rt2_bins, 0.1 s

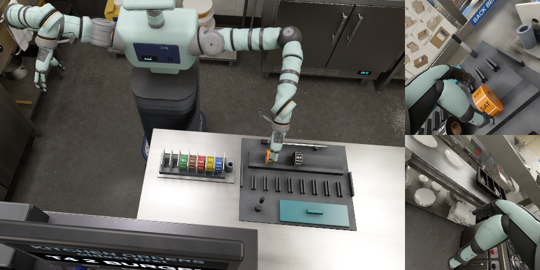R 396 -299 363, 0 0 -100, 92 -39 0, 81, tips 13 -10 103, 18 89 104, 3 90 105. L 484 491 88, 0 0 -100, -100 1 0, 68, tips 13 1 104, 20 -80 105, 6 -79 105. Base. Camera 1088 260 1249, -50 -3 -87, -7 100 0

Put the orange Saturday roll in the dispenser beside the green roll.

0 128 128 128 128 128 128 0 128 128 128 128 128 128 128 128 128 128 128 120 128 128 128 66 128 125 128 128 129 128 128 129 128 128 128 128
